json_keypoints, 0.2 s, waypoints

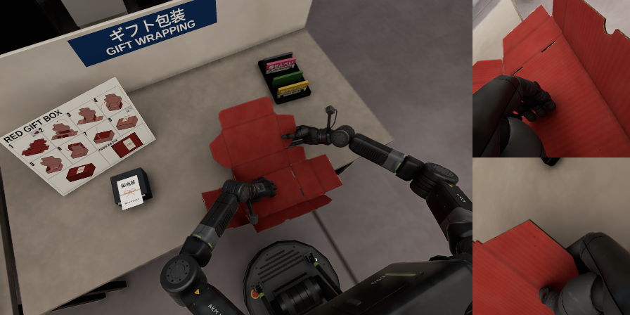R 586 -161 868, 27 94 -19, 63 -33 -71, 0, tips 16 42 123, 20 55 123, 5 53 125, -12 53 121, -27 55 108. L 418 25 797, 0 0 -100, 6 100 0, 61, tips 15 -8 124, 21 -85 125, 4 -84 125, -12 -85 121, -27 -87 109. Base. Camera 233 237 1818, 34 -18 -92, -44 -90 1
{"right": {"points": [553.5, -274.3, 890.8, 579.9, -157.9, 874.8, 592.5, -164.4, 860.7], "thumb": [16.2, 41.9, 122.8], "index": [20.4, 55.3, 123.4], "middle": [4.5, 53.1, 125.1], "ring": [-11.8, 52.7, 121.3], "little": [-27.4, 55.0, 108.3]}, "left": {"points": [417.2, 25.0, 917.2, 420.0, 65.2, 797.1, 415.3, -15.6, 797.2], "thumb": [14.8, -8.5, 124.3], "index": [21.2, -84.8, 125.3], "middle": [4.0, -84.0, 125.1], "ring": [-12.3, -85.1, 121.4], "little": [-27.2, -86.7, 108.9]}, "base": [0.0, 0.0, 0.000]}

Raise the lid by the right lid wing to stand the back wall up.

{"right": {"points": [536.4, -276.0, 894.9, 556.2, -157.3, 890.1, 572.2, -162.1, 879.1], "thumb": [18.2, 64.9, 111.6], "index": [20.4, 47.0, 120.3], "middle": [5.1, 41.0, 119.0], "ring": [-11.2, 47.9, 119.0], "little": [-27.4, 54.5, 108.1]}, "left": {"points": [416.7, 23.3, 906.4, 419.0, 70.3, 787.6, 414.1, -17.4, 785.3], "thumb": [15.3, -8.1, 124.3], "index": [21.2, -82.2, 125.4], "middle": [1.9, -99.1, 126.1], "ring": [-12.4, -84.9, 121.3], "little": [-27.1, -86.8, 108.9]}, "base": [-0.1, 0.0, 0.000]}
